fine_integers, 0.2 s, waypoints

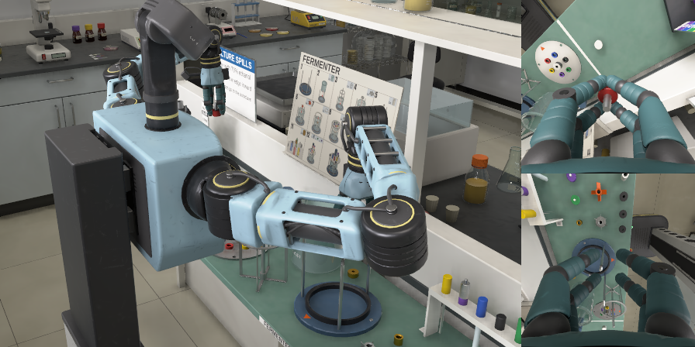R 359 -223 310, 1 0 -100, -100 4 -1, 19, tips 19 -17 131, 19 18 131, -19 17 131, -19 -17 131. L 455 561 321, 6 -6 -100, 57 82 -2, 0, tips 19 4 131, 19 -7 131, -19 -5 131, -19 6 131. Base. Camera -387 -1071 925, 48 78 -41, 85 -52 0
35874,-22277,31001,-21789,22586,-62,1867,1871,-1733,13150,1857,1754,13112,-1857,1749,13134,-1857,-1723,13126,45548,56144,32114,9230,29221,-645,0,1878,400,13100,1857,-705,13145,-1857,-539,13085,-1857,597,13059,0,0,0

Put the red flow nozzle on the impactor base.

35966,-22236,30976,-21794,22592,-53,1871,1870,-1726,13153,1857,1717,13102,-1857,1761,13133,-1857,-1738,13151,45645,56179,32052,9233,29225,-664,12,1864,-592,12639,1857,784,12451,-1857,790,12434,-1857,-636,12489,-34,5648,-15
